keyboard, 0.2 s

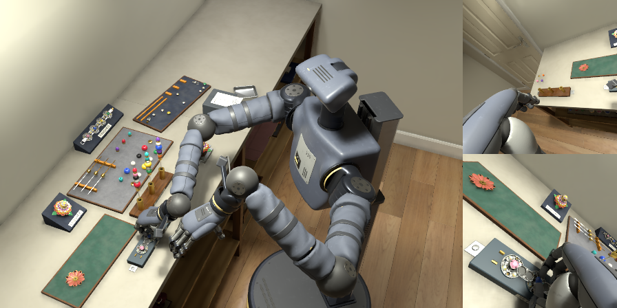R -257 1397 1059, -3 100 1, -93 -3 37, 3, tips 18 33 106, 18 58 108, 7 44 64, -10 41 58, -22 41 52. L -73 1046 782, 0 100 0, 96 0 28, 96, tips 15 12 123, 21 -106 124, 4 -106 125, -13 -107 122, -28 -104 102. Base. Camera 1420, 1 69 72, 100 -1 0

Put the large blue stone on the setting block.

R> x3
